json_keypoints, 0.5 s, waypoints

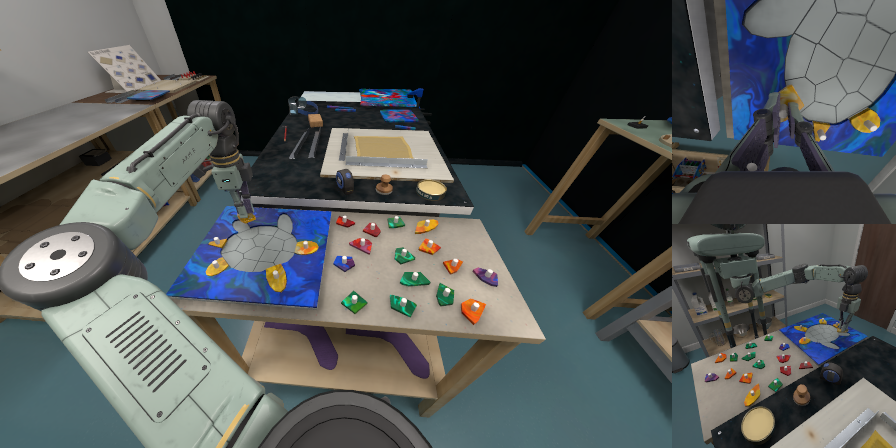R 741 308 74, 0 -1 -100, -99 -16 0, 9. Base. Camera 239 7 494, 74 6 -67, 9 -100 0
{"arm": {"points": [741.7, 310.1, 193.7, 755.8, 310.8, 73.6, 726.9, 306.1, 73.8]}, "base": [0.0, 0.0, 0.000]}

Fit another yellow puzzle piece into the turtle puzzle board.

{"arm": {"points": [741.9, 333.7, 191.7, 754.6, 335.2, 71.6, 728.2, 331.8, 71.7]}}
